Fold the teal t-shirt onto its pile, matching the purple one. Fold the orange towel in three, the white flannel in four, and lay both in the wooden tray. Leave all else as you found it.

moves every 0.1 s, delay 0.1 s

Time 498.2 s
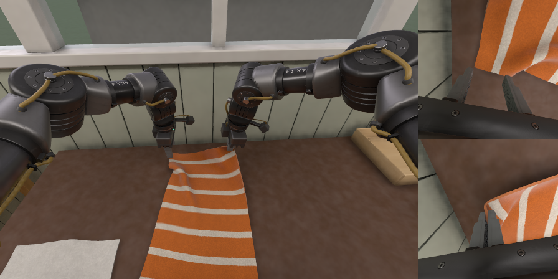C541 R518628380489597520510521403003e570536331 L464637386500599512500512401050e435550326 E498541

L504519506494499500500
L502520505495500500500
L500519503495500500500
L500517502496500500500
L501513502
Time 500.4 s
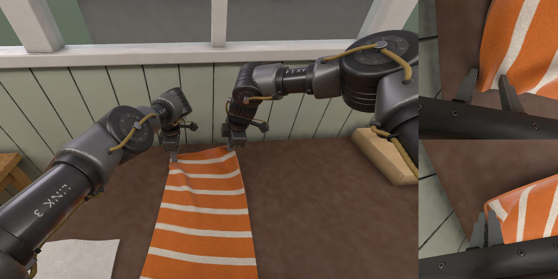C541 R518628381489597520510521403003e570536331 L465648389500600501501501400036e456566325 E498541

L499504501500500500494
hold
L500504502
hold
hold
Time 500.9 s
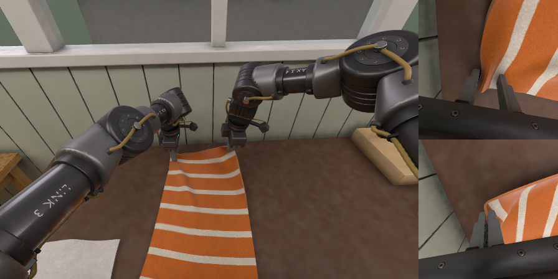C541 R518628381489597520510521403003e570536331 L465648389500600501501501400030e456566325 E498541

hold
L500503501500500500495
hold
hold
hold
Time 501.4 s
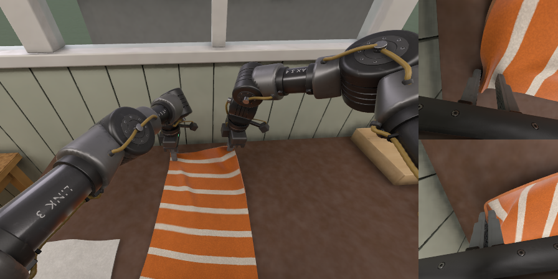C541 R518628381489597520510521403003e570536331 L465648389500600500501500400025e457567324 E498541

L500504501501500500495
hold
hold
L499504501500500500494
hold
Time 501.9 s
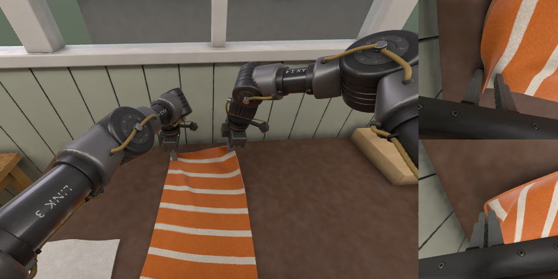C541 R518628381489597520510521403003e570536331 L465648389500600501501501400015e456567325 E498541

hold
hold
L500503501501500501495
hold
L500504501500500500500
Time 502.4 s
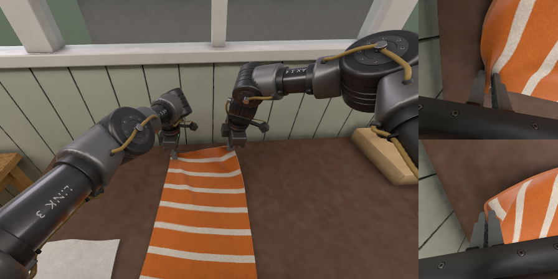C541 R518628381489597520510521403003e570536331 L465648389500600501501501400012e457567324 E498541

hold
L500504500500500500495
hold
L499504500
hold
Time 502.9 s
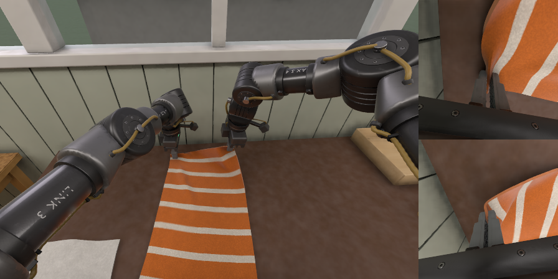C541 R518628381489597520510521403003e570536331 L465648390500600501500501400007e457567324 E498541

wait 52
E501508
E504529
E508551
E509560
E507546
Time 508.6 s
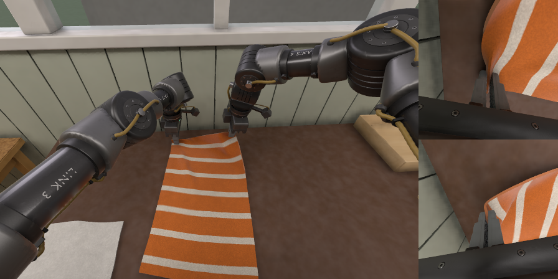C547 R520626381490597520508521403003e571534331 L467646391500600501499501400007e458565326 E499547

hold
hold
hold
hold
hold
hold
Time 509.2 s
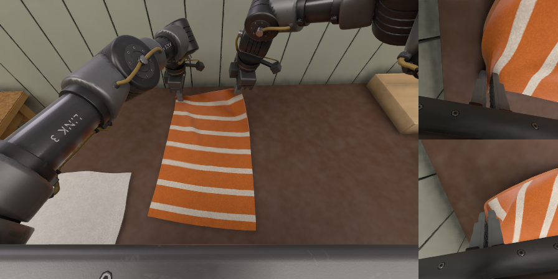C556 R524623382490597520506521402003e574531331 L471643393500600501497501400007e460562328 E500556

R507503504498502499500 L500498500501500500500
R516506507496504497500 L500492498502500500500
R522508508494507496500 L500485495504501500500
R524507506494509495500 L501478492505502500500
R519504502495508495500 L501474490505503500500
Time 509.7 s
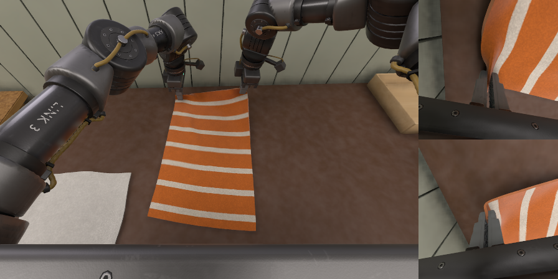C556 R532626385496599513498513401003e571534331 L471638391500600506495506400006e450554330 E500556

R510501497497506496500 L500476488505502499500
R504496492500504498500 L500479485505501499500
R501493486503502499500 L499480483504500499500
R499490481504500499500 L499482480504500500500e469480497
R498490478504500500500 L498484478504500500500e473479496
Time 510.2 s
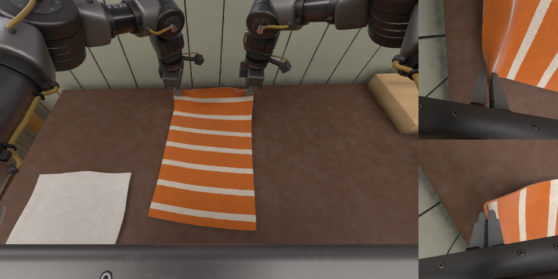C556 R535624380501599514493515401003e575531330 L471627384501599515494515401006e431542331 E500556

R498491477504500500500 L498488477504500499500e476483496
R498494477504500500500 L498492478504500499500
R498496477504500499500 L498494479504500499500
R497496476504500500500e509489495 L498495478504500500500
R498496475505501500500 L498495478504500500500
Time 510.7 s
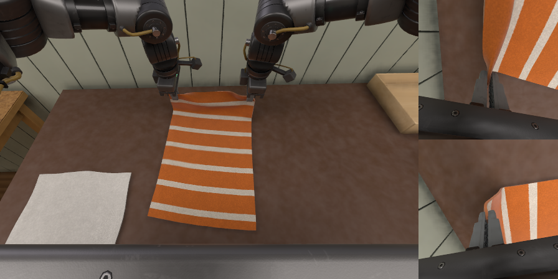C556 R534620368502598522493522403003e581526328 L470623373501597522494522403006e420536328 E500556

R498496474505501500500 L498496477504500500500
R498497474504500499500 L498497478504500499500
R498499474504500499500 L498498478504500499500
R498500475504500499500 L498500478504500500500
R498502475504500500500 L498502478504500500500
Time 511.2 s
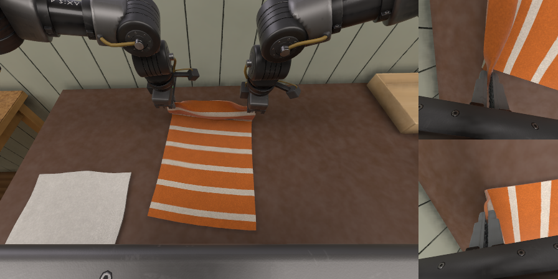C556 R533619356502596529493529405003e583523327 L470621362502596529494529405006e414535327 E500556

R498504474504500500500 L499504478504500500500e496493498
R498506474504500500500 L498506478504500500500e501490498
R498508475504500499500 L498507478504500500500e503492499
R498509476504500499500 L498508479504500500500
R498510477504500499500 L498509480504500500500
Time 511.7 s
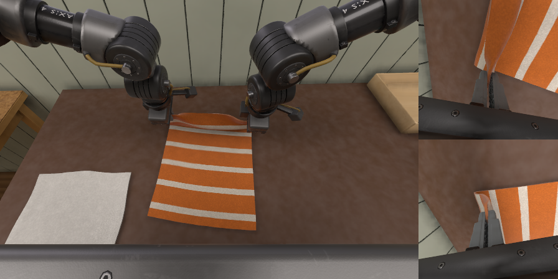C556 R532622342503593537493537407003e578523328 L469624350502593537494537407006e414532326 E500556

R498510479503500500500 L499510482503500500500
R498513481503500500500 L499512483503500499500
R499515482503500499500e475509505 L499514484503500499500
R499518483503500499500e472511505 L499516484503500500500
R498519484503500499500 L498518485
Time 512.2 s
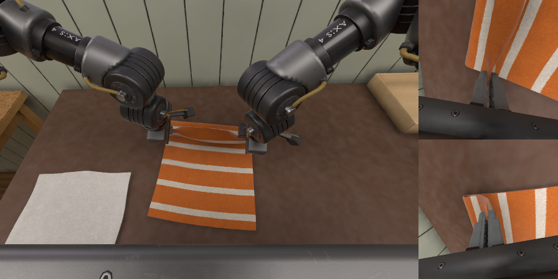C556 R531629332503591542494542409003e567527330 L468631341503591542494543410005e417537328 E500556

R499520486503500500500 L499518487502500500500
R499518488503500500500e473512502 L500517490502500500500e513509504
R499514491e475505499 L500514492502501500500e514503503
R499510494e480501498 L499509495e511499502
R500505497 L499504497501500500500
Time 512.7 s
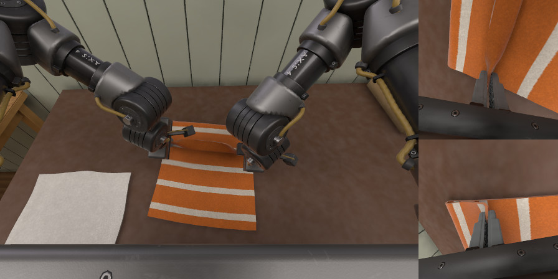C556 R531638327503589545494545411003e554533330 L468638336503589545494545411005e423540330 E500556

hold
hold
hold
R500499500501500500500 L500500500
hold
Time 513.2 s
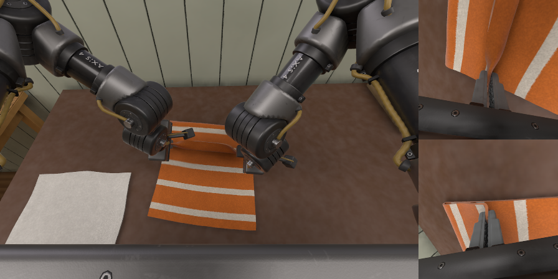C556 R531638327503589545494545411003e554533330 L468639336503589545494546411006e423541330 E500556

R500500500
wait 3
R500500500
hold
hold
R500500501 L500500501
R500500502 L499500502 B499500499
R500500504 L500500503 B497500499
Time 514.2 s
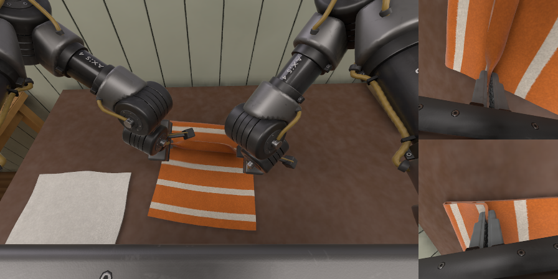C556 R531638327503589545494545411003e554533330 L468639337503589545494546411006e423541330 E500556

R500500505 L500500504 B495500498
R499499506 L499500506 B493500498
R499499508 L498500508500499500500 B492500497
R498500511500499500500 L498500509 B491500497
R498500512 L498499510 B490500496
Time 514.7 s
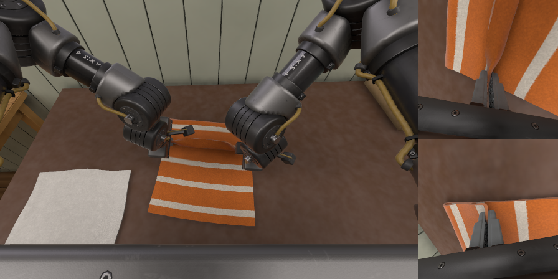C556 R530638330503589545494545411003e558533330 L467639340503589545495545411006e420541329 E500556

R498500513 L498500512 B488500496
R498499514501499500500 L497499513500499500500 B487500495
R497499515 L496499513 B487500495
R496500517 L496500514 B486500495
R496501518500499500500 L496501516500499500500 B485500495
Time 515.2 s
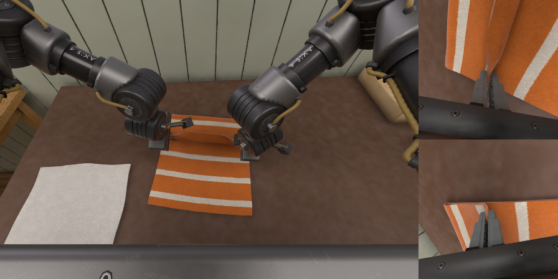C556 R529638338503589545495546411003e563534330 L466639346502589545495545411006e415542328 E500556

R496500518 L496500516 B484500494
R496499518501499501500e508499500 L496499515501499500500 B484500494
R495499518501499501500 L495499515501499500500 B484500495
R495499519500498500500 L494500516 B484500495
R494500519 L494500516500499500500 B484500494
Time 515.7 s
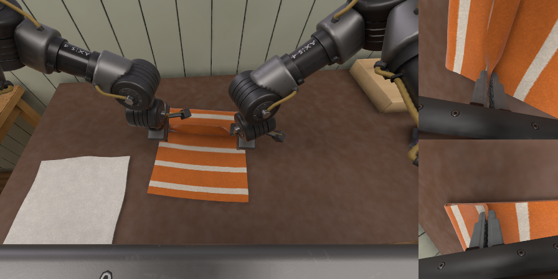C556 R526638347502589545497546411003e567534331 L463639354501589546497546411006e411543327 E500556

R495500519 L494500516500498500500 B484500494
R496500517501499500500 L495499515 B485500495
R495499516 L495500514 B485500495
R495499516501499500500 L495500514500499499500 B486500495
R495500515500499500500 L495500513 B487500495
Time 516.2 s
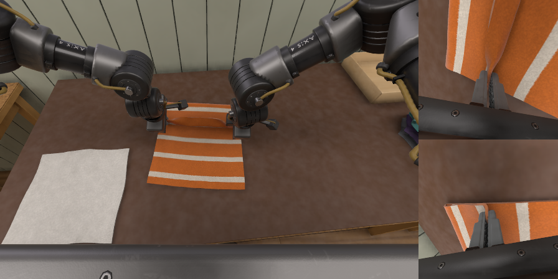C556 R524638356501589545499545411003e568536331 L460639362500589545499545411006e408543326 E500556

R495500514500499501500 L495500512500499500500e498498499 B488500496
R495500513500499501500 L495500510 B489500496
R496500511501499500500 L495499509501499500500 B491500496
R496500510e496499500 L495500508 B492500497
R496500508500499500500e496498500 L496501506500499500500 B493500498
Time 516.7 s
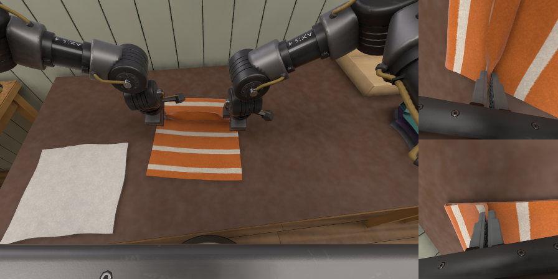C556 R521638362500589545500545411003e568536332 L458639367500589546501546411006e407543327 E500556

R496499506500499500500 L496500505 B494500498
R497500504 L497500503 B496500499
hold
R498500502 L498500501500499500500
L498500500
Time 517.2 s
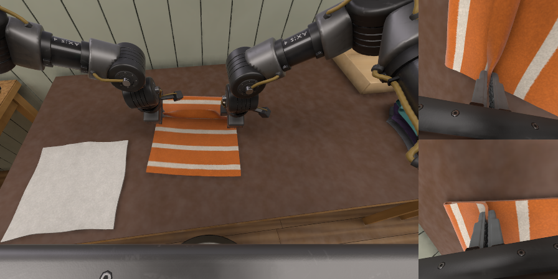C556 R520638365500589545501545411003e567536332 L456639369500589545501545411006e406543326 E500556

hold
hold
hold
hold
R500500499503500500500 L500500499503500500500
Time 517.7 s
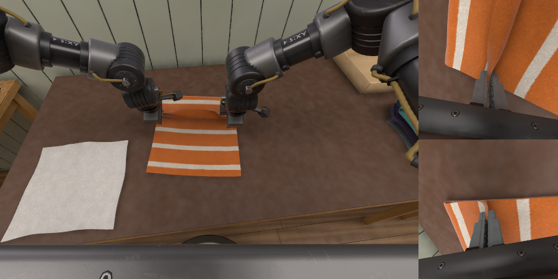C556 R519638365499589545501545411003e567536332 L456639369499589545502545411006e406543326 E500556

R500500498507500500500 L500499498507500500500
R500499496511500500500 L500498497511500500500
R501499495514500500500e493508501 L501497497513501500500
R501499496515500500500e493515502 L501497497515501501500
R500498497515500500500e487516502 L501497497515500501500
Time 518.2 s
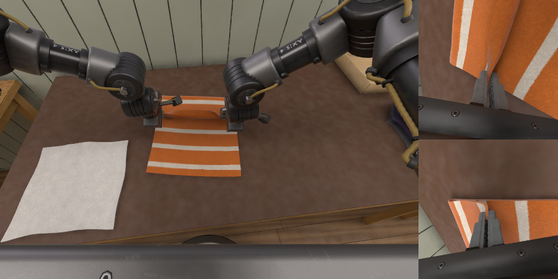C556 R520638364499581559501559419003e564540332 L456638368499581559501559419005e406545326 E500556

R500498497515500499500 L501498498515500500500
R500499497515500499500 L500498498515500500500
R499499498514500500500e466510498 L499498498514500500500
R499498499512500500500 L500499498512500500500
R500498500510500500500 L500499499509500500500
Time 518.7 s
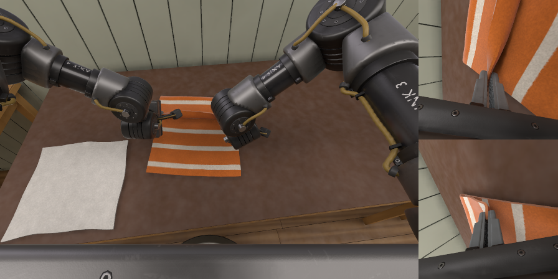C556 R520637363499564577501577436003e551545332 L456637367499563577501577437005e411551328 E500556

R501499500507500500500 L500500500506500500500
hold
L500500500
L500499500501500500500
R500500500
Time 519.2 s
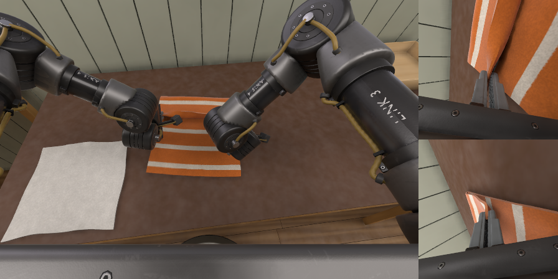C556 R520637363498558582501582442003e547548331 L456637367499558582501582442005e412553328 E500556

hold
hold
R500500500500500500510 L500500500500500500503
R500499500500500500506
R500499499 L500499499
R500499499
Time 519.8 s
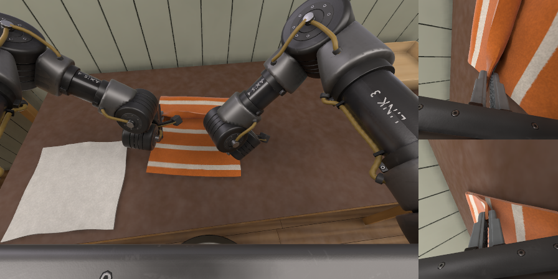C556 R520637363499558582501582442013e547548331 L456637367499557582501582443007e412553328 E500556

hold
hold
R500500500500500500507 L500500500500500500507
hold
R500499499 L500499499
hold
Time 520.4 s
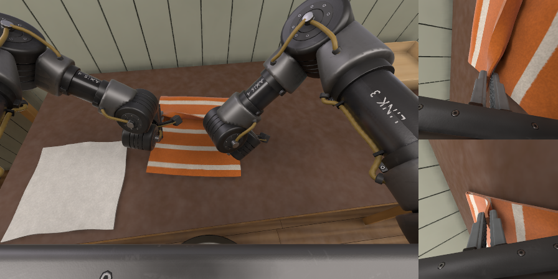C556 R519637362499558582501582442014e547548331 L456637367499557582501582443014e412553328 E500556

R500499500500500500508 L501500499500500500508
R500500500 L500500500
R501500499 L500499500
R500499494e486496497 L500499494499500500500
R500498487499500500504e477489494 L500498485498500500504e516499503
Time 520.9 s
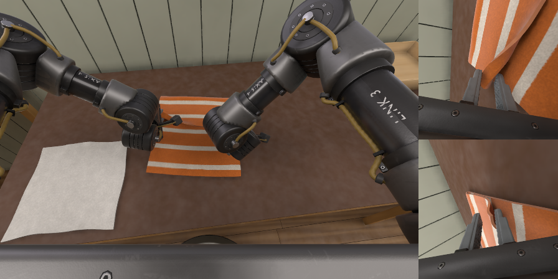C556 R520637362499558582501582442022e545547330 L456637366499557582501582443022e413554329 E500556

R499496480497500500500e471484491 L500497476497500500500e535490507
R500494475496500500500e470482489 L501495472496500500500e556476509
R501493474493501500500e484478492 L500492472493500501500e549464504
R502492476489501499505e507475498 L499490475489499501505e522461499
R501489479485500499500e526471503 L498488477486499501500e494462493
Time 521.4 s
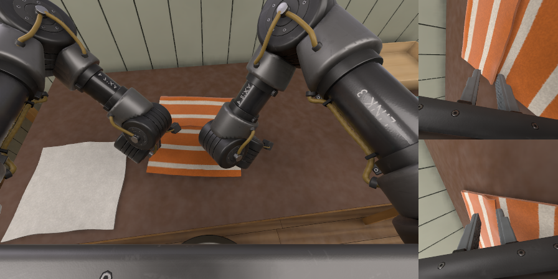C556 R520634351499564577500577436031e536537327 L456634354500564577501577436031e430541331 E500556

R499487480484500500500 L499487478484499500500
R499487480484500500500 L500487478484500500500
R499488480484500500504 L501488478484500500504
R500489480484500500500 L501489477484500500500
R500491479484500501500 L501491477484500500500
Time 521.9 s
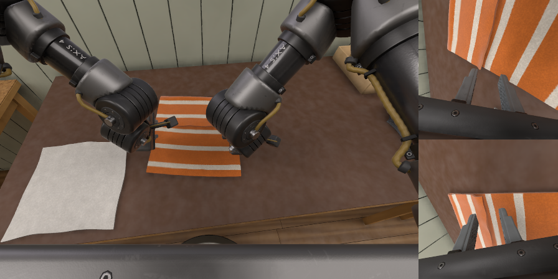C556 R520628341500582557501557418035e552524328 L456628342499582557501557418035e419528327 E500556

R499493478484499501500 L500493477484500500500
R499493478484499500504 L500493477484500500504
R500493478485500500500 L500494478484501500500
R500494478485500500500 L501494478484500499500
R499495479486500500500 L500495479486500499500e489491493
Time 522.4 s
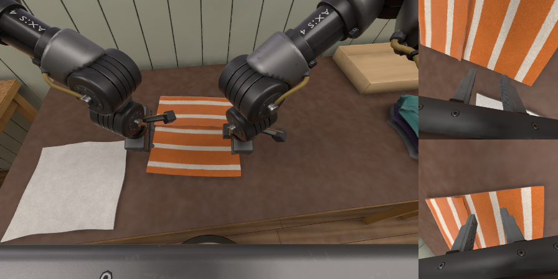C556 R520624329500594533501533406039e563519327 L456624331499595533501533406039e410522322 E500556

R500497481487500500500 L500496481487500500500
R500498485489500500500 L500498485490500500500
R500499489492500500503 L500499489492500500503
R500499494496500500500 L500499494495500500500
R500500497498500500500
